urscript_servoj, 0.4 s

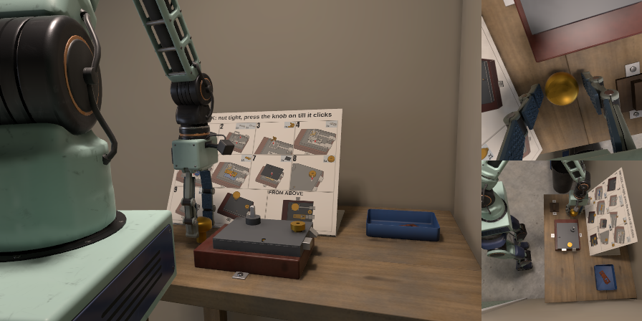R joints -7 36 -14 113 16 33 85, 476 -31 43, 0 0 -100, -98 21 0, 66. Torso joints 435. Base. Camera -299 -247 304, 97 15 -16, 15 -99 -5
servoj([-0.1283, 0.6304, -0.2439, 1.9762, 0.2747, 0.5691, 1.4807])
rq_move(134)
set_torso([0.435])
set_base([0.000, 0.000, 0.0000])

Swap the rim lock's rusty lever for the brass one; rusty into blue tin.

servoj([-0.1222, 0.6379, -0.2356, 1.9777, 0.2753, 0.5554, 1.4802])
